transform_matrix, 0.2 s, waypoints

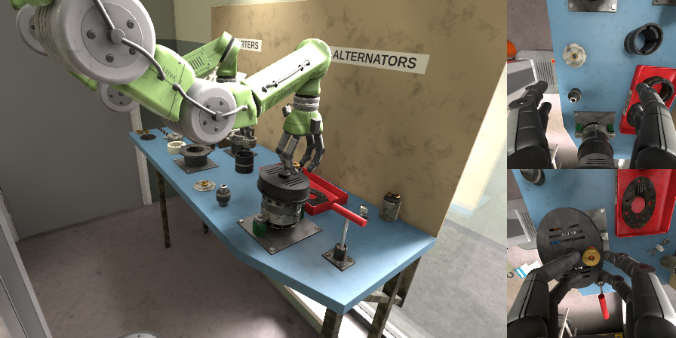R 558 -116 191, 0 0 -100, 99 -15 0, 31, tips 19 -24 147, 18 24 147, -18 23 147, -18 -22 146. L 507 161 195, 0 0 -100, 100 0 0, 126, tips 19 74 147, 18 -73 147, -18 -73 147, -18 74 147. Base. Camera 64 -592 500, 54 73 -43, 82 -58 4
right matrix: 0.145 0.989 0.002 0.558 0.989 -0.145 -0.001 -0.116 -0.001 0.002 -1.000 0.191; gripper: 0.031; thumb: 0.019 -0.024 0.147; index: 0.018 0.024 0.147; middle: -0.018 0.023 0.147; ring: -0.018 -0.022 0.146
left matrix: 0.004 1.000 -0.003 0.507 1.000 -0.004 -0.004 0.161 -0.004 -0.003 -1.000 0.195; gripper: 0.126; thumb: 0.019 0.074 0.147; index: 0.018 -0.073 0.147; middle: -0.018 -0.073 0.147; ring: -0.018 0.074 0.147
base: 0.000 0.000 0.000

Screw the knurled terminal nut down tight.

right matrix: -0.356 0.934 0.001 0.567 0.934 0.356 0.000 -0.116 0.000 0.001 -1.000 0.191; thumb: 0.018 -0.024 0.147
left matrix: 0.004 1.000 -0.003 0.507 1.000 -0.004 -0.003 0.161 -0.003 -0.003 -1.000 0.195; ring: -0.018 0.075 0.147
